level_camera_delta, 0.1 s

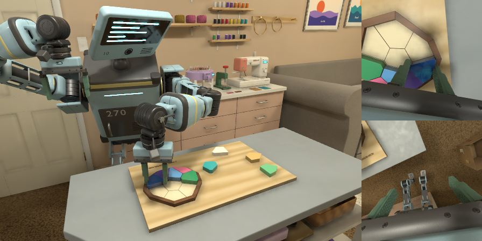R -386 160 703, 0 100 0, -98 0 -21, 110. L -89 401 550, -1 100 -1, -100 -1 6, 47. Camera 1302, -1 35 94, 100 3 0

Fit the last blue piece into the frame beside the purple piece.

R500500500 L497502501500500500490
